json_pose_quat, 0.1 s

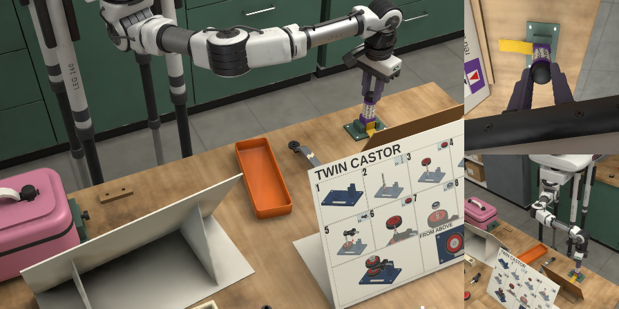R 664 453 119, 0 0 -100, -98 -18 0, 25. Base. Camera 1541 -425 1055, -64 34 -69, 50 86 -3
{"arm": {"position": [0.664, 0.453, 0.119], "rotation": [0.000, -0.767, 0.642, 0.002], "gripper": 0.025}, "base": [0.000, 0.000, 0.000]}

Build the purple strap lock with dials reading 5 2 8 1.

{"arm": {"position": [0.663, 0.454, 0.119], "rotation": [-0.003, -0.732, 0.681, 0.004], "gripper": 0.040}}
